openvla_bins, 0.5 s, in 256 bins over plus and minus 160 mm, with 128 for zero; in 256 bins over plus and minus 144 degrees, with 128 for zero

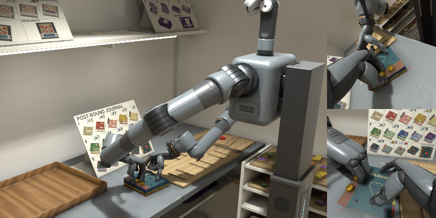R -58 290 1763, -39 91 -13, -66 -18 73, 55, tips 19 -3 123, 28 94 125, 6 44 74, -13 41 65. L -114 302 1702, 1 95 31, -70 23 -68, 13, tips 18 -32 123, 25 -62 124, 6 -60 124, -13 -41 66. Base. Camera 806, 3 -96 -27

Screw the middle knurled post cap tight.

128 128 128 128 128 128 139 128 128 128 128 128 128 128 128 128 128 128 128 128 127 127 128 147 133 67 126 149 134 129 117 131 128 116 132 128 128 131 128 128 128
